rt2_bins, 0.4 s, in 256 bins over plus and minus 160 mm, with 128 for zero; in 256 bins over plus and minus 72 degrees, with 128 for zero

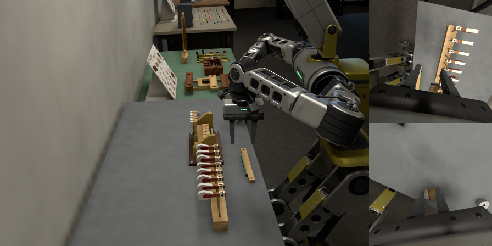R 317 -270 800, 0 0 -100, 72 -70 0, 24. L 331 300 1003, 0 0 -100, 100 0 0, 48. Base. Camera 404 1253 1522, 9 -90 -43, -100 -7 -6

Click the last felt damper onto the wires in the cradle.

0 133 137 157 128 128 119 227 128 128 128 128 128 128 144 128 128 128
